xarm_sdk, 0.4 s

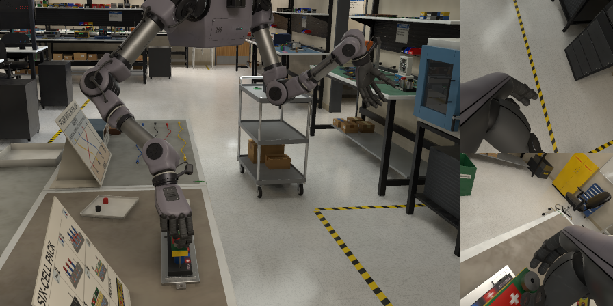R 306 -540 109, -1 -1 -100, 88 -47 -1, 36, tips 15 21 125, 23 72 125, 5 72 125, -11 40 66, -27 37 60. L 526 349 388, 81 -4 -59, 45 -61 66, 96, tips 15 12 123, 26 -105 124, 5 -106 125, -16 -106 122, -40 -102 103. Base. Camera 1031 -1407 672, -53 80 -29, 83 56 2
right.set_servo_cartesian([306.5, -540.2, 109.0, -179.5, 0.7, 61.8])
right.set_gripper_position(319)
right.move_thumb(14.8, 21.0, 124.5)
right.move_index(22.7, 72.0, 125.1)
right.move_middle(5.0, 72.1, 124.9)
right.move_ring(-11.3, 40.0, 65.7)
right.move_little(-27.0, 37.5, 59.6)
left.set_servo_cartesian([526.0, 348.5, 388.2, 131.6, -28.2, 64.3])
left.set_gripper_position(850)
left.move_thumb(15.0, 12.0, 123.1)
left.move_index(25.9, -105.4, 124.4)
left.move_middle(5.0, -106.2, 125.3)
left.move_ring(-16.1, -106.4, 121.7)
left.move_little(-39.7, -102.1, 103.2)
base.move(0.0, 0.0, 0.0)

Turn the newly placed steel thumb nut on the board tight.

right.set_servo_cartesian([306.8, -541.9, 110.3, -179.5, -0.2, 94.1])
right.set_gripper_position(321)
right.move_thumb(14.4, 20.7, 124.5)
right.move_index(23.2, 72.0, 125.1)
right.move_middle(5.0, 72.7, 124.9)
right.move_ring(-11.5, 40.1, 65.2)
right.move_little(-27.3, 37.4, 59.7)
left.set_servo_cartesian([526.2, 348.6, 388.4, 131.6, -28.3, 64.4])
left.move_thumb(15.0, 11.9, 123.1)
base.move(0.0, 0.1, 0.0)
